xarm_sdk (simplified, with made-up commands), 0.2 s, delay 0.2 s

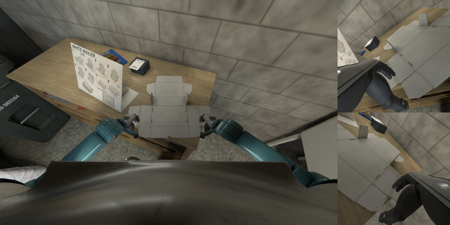R 342 -190 55, -5 8 -100, 100 0 -5, 73, tips 15 3 124, 21 91 125, 4 91 126. L 343 185 55, -5 -8 -100, -100 1 5, 73, tips 15 -3 125, 21 -90 126, 4 -91 126. Base. Head 0 60. Camera 96 0 640, 51 0 -86, 0 -100 0
right.set_servo_cartesian([342.2, -189.9, 55.4, -177.3, -4.6, 89.5])
right.set_gripper_position(644)
right.move_thumb(15.1, 3.2, 124.3)
right.move_index(20.9, 90.8, 125.5)
right.move_middle(4.2, 91.1, 125.5)
left.set_servo_cartesian([343.0, 185.1, 54.6, 176.9, -4.7, -90.3])
left.set_gripper_position(644)
left.move_thumb(15.3, -3.0, 124.7)
left.move_index(21.2, -90.2, 125.5)
left.move_middle(4.1, -91.1, 125.6)
base.move(0.0, 0.0, 0.0)
head.move(0.1, 59.6)

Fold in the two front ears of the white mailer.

right.set_servo_cartesian([299.1, -207.7, 27.6, -177.1, 1.8, 89.8])
right.set_gripper_position(650)
right.move_thumb(15.2, 3.0, 124.3)
right.move_index(21.5, 90.7, 125.5)
right.move_middle(4.1, 91.4, 125.6)
left.set_servo_cartesian([299.9, 203.6, 27.4, 176.7, 1.7, -90.5])
left.set_gripper_position(648)
left.move_thumb(15.5, -3.3, 124.6)
left.move_middle(4.2, -91.2, 125.4)
base.move(0.0, 0.1, 0.0)
